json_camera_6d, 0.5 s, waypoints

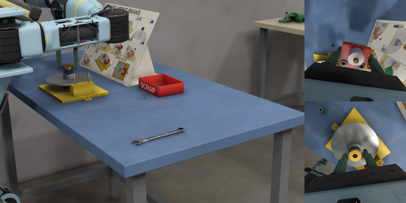R -309 -131 1846, 3 95 31, 100 -2 -2, 48. L -322 -245 2064, 2 95 31, 84 -19 51, 76. Base. Camera 533, -2 -95 -31
{"right": {"position": [-0.309, -0.131, 1.846], "rotation": [0.008, -0.307, 0.952, 1.000, -0.022, -0.016], "gripper": 0.048}, "left": {"position": [-0.322, -0.245, 2.064], "rotation": [-0.543, -0.249, 0.802, 0.840, -0.186, 0.510], "gripper": 0.076}, "base": [0.000, 0.000, 0.000]}

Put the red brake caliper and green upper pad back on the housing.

{"right": {"position": [-0.309, -0.131, 1.846], "rotation": [0.077, -0.307, 0.949, 0.997, -0.001, -0.081], "gripper": 0.008}, "left": {"position": [-0.322, -0.246, 2.063], "rotation": [-0.543, -0.249, 0.802, 0.840, -0.186, 0.510], "gripper": 0.066}, "base": [0.000, 0.000, 0.000]}
